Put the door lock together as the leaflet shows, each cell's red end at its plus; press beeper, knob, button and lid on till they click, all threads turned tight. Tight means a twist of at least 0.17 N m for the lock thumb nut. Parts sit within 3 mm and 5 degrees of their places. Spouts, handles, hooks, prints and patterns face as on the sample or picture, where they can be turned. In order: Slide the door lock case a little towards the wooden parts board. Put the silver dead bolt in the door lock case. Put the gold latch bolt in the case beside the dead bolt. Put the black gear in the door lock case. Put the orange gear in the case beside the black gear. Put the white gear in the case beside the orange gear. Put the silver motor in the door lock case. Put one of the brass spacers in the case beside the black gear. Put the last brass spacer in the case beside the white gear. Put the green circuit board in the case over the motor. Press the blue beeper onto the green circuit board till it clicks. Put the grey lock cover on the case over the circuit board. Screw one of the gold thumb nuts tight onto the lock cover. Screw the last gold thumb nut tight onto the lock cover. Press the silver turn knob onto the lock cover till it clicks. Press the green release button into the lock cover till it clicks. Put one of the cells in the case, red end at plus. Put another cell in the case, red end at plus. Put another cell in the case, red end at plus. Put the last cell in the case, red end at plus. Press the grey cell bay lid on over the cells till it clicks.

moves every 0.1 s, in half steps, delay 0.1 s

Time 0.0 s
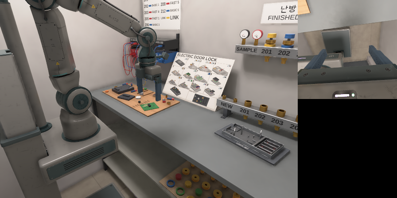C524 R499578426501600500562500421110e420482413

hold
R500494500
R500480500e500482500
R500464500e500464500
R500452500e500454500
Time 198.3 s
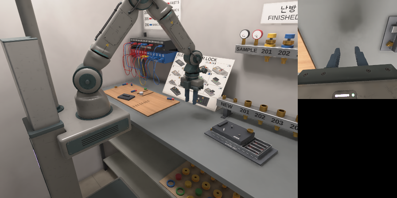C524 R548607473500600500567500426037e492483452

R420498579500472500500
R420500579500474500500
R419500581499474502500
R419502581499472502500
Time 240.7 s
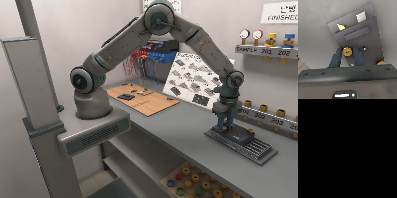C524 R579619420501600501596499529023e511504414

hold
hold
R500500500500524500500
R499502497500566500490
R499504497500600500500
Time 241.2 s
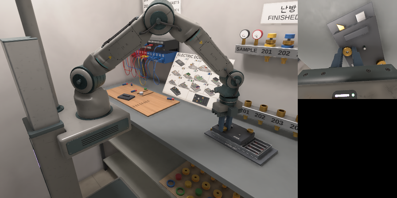C524 R579619420501600501599499517022e511504417

R499504497500614500500
R499504497500616500500
R499504497500616500500
R501504498500616500500
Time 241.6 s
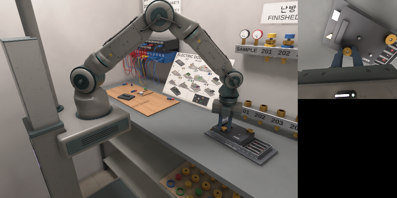C524 R579619420501600501580500440022e512502425

R501504498500616500500
R500504500500616500500
R500504500499618502500
R500504500501618503500
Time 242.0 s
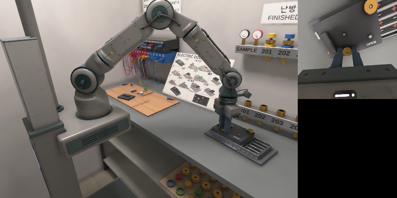C524 R579619420501600500509500400022e513503434

R500504500500616500500
R500504500500616500500
R500506500500616500500
R498506499500616500500
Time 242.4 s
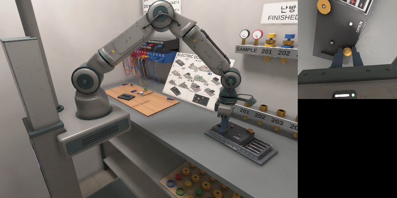C524 R579619421501600500432501427022e514505443

R498506499500616500500
R498506499500618500500
R498506499500618500500
R499506497499616502500
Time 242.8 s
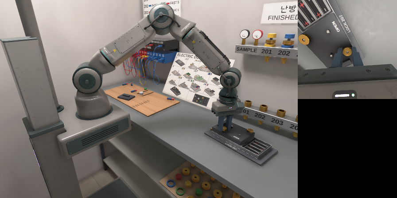C524 R579619421501600500400501503022e515508451

R499506497500616500500
R499506497500594500500
R500500500500472500500
hold
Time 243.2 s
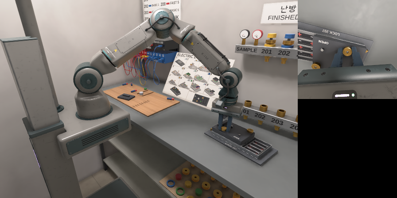C524 R579619421501600500422500563022e516510455

hold
hold
hold
R501500498500498500521
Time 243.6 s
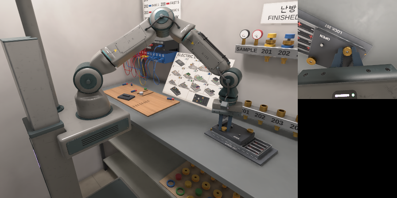C524 R579619421501600501409501541021e515509453

hold
R500500500
hold
R499494502
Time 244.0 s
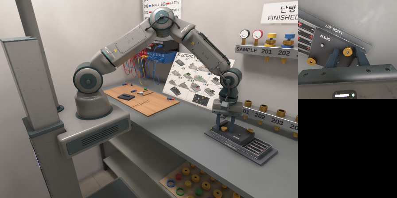C524 R579619421501600501408501540042e515509453

R497474503
R489458515500496500500
R466456548500486500500
R445466575499476502500
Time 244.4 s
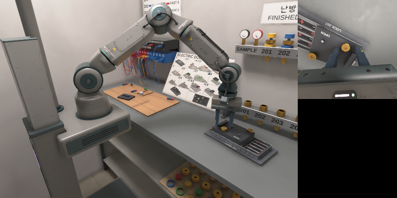C524 R578613423501600501407501538042e513506454

R434476590499472502500
R432484589500472500500
R432490589500472500500
R433492592499470502500
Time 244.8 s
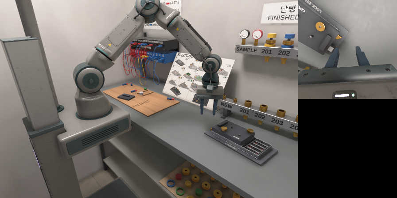C524 R562608444501600500401501516042e498493464

R433496592499470502500
R433496592500472500500
R431498591500472500500
R433498592500472500500
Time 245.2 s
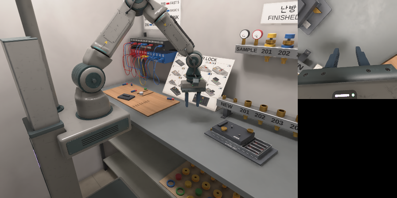C524 R550608461501600500400501498042e489487469

R434500590499472502500
R432500589501472503500
R433502592502472501500
R433502592500472500500
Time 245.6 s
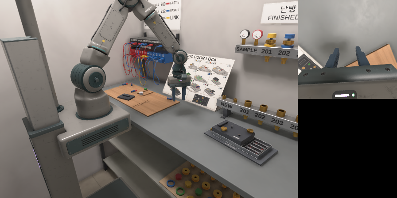C524 R534608483501600500403501475042e476483476

R433504592499470502500
R434504590500470500500
R434506590500472500500
R433506592500472500500
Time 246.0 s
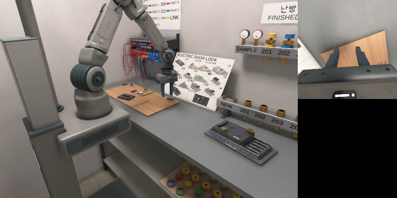C524 R520609502500600500411500455042e467482483

R433508592500472500500
R434510590502472501500
R434510590501472503500
R434510590499472502500
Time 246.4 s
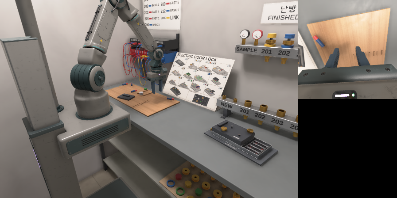C524 R506611522500600500422500437042e460484490

R435512591500472500500
R434516590500472500500
R435518591502472501500
R436522589502472501500
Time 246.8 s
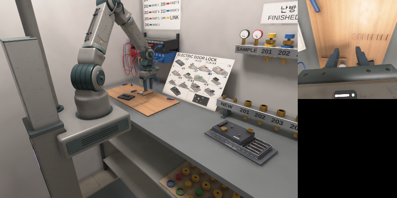C524 R492614541500600500437500423042e453489498

R438528583500474500500
R445534573500476500500
R463534551502484501500
R481528527502492501500
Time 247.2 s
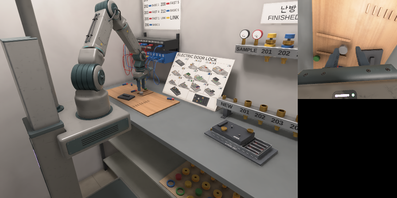C524 R481620556500600500450500413042e449496506

R494514511
hold
hold
hold
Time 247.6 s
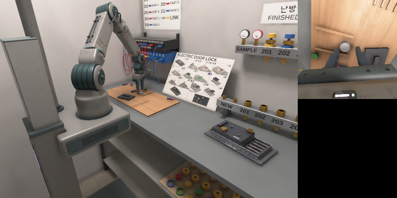C524 R480622558500600500451500413042e449498508

hold
R505506504
R510514507
R508524507500502500500
